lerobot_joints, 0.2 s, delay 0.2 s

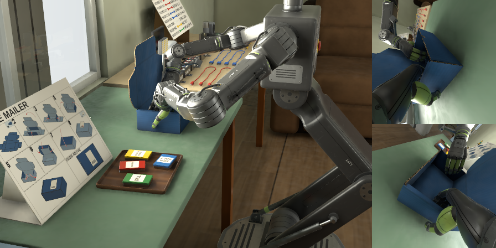R joints 63 36 -75 83 97 -62 -55, 482 -97 18, 1 -3 -100, -3 100 -3, 50, tips 15 14 124, 21 80 125, 4 79 125, -12 79 122, -28 82 109. L joints 49 53 -69 109 68 -36 -51, 476 131 30, 52 -4 -85, 0 100 -4, 8, tips 16 -33 124, 22 -56 125, 4 -57 124, -12 -57 120, -27 -61 109. Torso joints 357. Base. Camera -142 1770 727, 27 -89 -37, -96 -29 -1
{"right_j1.pos": 62.8, "right_j2.pos": 35.8, "right_j3.pos": -75.4, "right_j4.pos": 82.9, "right_j5.pos": 96.7, "right_j6.pos": -62.4, "right_j7.pos": -54.7, "right_grip.pos": 52, "right_thumb_x.pos": 14.8, "right_thumb_y.pos": 14.2, "right_thumb_z.pos": 124.1, "right_index_x.pos": 20.8, "right_index_y.pos": 79.8, "right_index_z.pos": 125.1, "right_middle_x.pos": 3.6, "right_middle_y.pos": 78.9, "right_middle_z.pos": 125.1, "right_ring_x.pos": -12.1, "right_ring_y.pos": 79.2, "right_ring_z.pos": 121.5, "right_little_x.pos": -27.9, "right_little_y.pos": 82.1, "right_little_z.pos": 108.9, "left_j1.pos": 48.5, "left_j2.pos": 53.3, "left_j3.pos": -69.2, "left_j4.pos": 109.2, "left_j5.pos": 68.3, "left_j6.pos": -36.4, "left_j7.pos": -50.6, "left_grip.pos": 9, "left_thumb_x.pos": 16.5, "left_thumb_y.pos": -33.4, "left_thumb_z.pos": 123.6, "left_index_x.pos": 22.3, "left_index_y.pos": -56.5, "left_index_z.pos": 125.0, "left_middle_x.pos": 4.2, "left_middle_y.pos": -57.2, "left_middle_z.pos": 123.9, "left_ring_x.pos": -12.4, "left_ring_y.pos": -57.1, "left_ring_z.pos": 120.0, "left_little_x.pos": -27.5, "left_little_y.pos": -60.6, "left_little_z.pos": 108.9, "t1.pos": 356.8, "forward.pos": 0.0, "left.pos": 0.0, "turn_left.pos": 0.0}

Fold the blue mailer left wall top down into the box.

{"right_j1.pos": 62.4, "right_j2.pos": 35.3, "right_j3.pos": -76.8, "right_j4.pos": 82.2, "right_j5.pos": 94.7, "right_j6.pos": -62.3, "right_j7.pos": -54.3, "right_grip.pos": 52, "right_thumb_x.pos": 15.1, "right_thumb_y.pos": 13.7, "right_thumb_z.pos": 124.1, "right_index_x.pos": 20.9, "right_index_y.pos": 77.8, "right_index_z.pos": 126.2, "right_middle_x.pos": 4.7, "right_middle_y.pos": 81.9, "right_middle_z.pos": 126.1, "right_ring_x.pos": -12.0, "right_ring_y.pos": 78.9, "right_ring_z.pos": 121.3, "right_little_x.pos": -27.3, "right_little_y.pos": 81.3, "right_little_z.pos": 109.0, "left_j1.pos": 42.7, "left_j2.pos": 53.6, "left_j3.pos": -67.7, "left_j4.pos": 112.0, "left_j5.pos": 51.5, "left_j6.pos": -30.6, "left_j7.pos": -45.1, "left_grip.pos": 0, "left_thumb_x.pos": 14.6, "left_thumb_y.pos": -39.9, "left_thumb_z.pos": 121.5, "left_index_x.pos": 21.6, "left_index_y.pos": -56.2, "left_index_z.pos": 124.9, "left_middle_x.pos": 4.3, "left_middle_y.pos": -57.3, "left_middle_z.pos": 123.9, "left_ring_x.pos": -12.4, "left_ring_y.pos": -57.0, "left_ring_z.pos": 120.0, "left_little_x.pos": -27.5, "left_little_y.pos": -60.1, "left_little_z.pos": 108.9, "t1.pos": 356.3, "forward.pos": 0.0, "left.pos": 0.1, "turn_left.pos": 0.0}
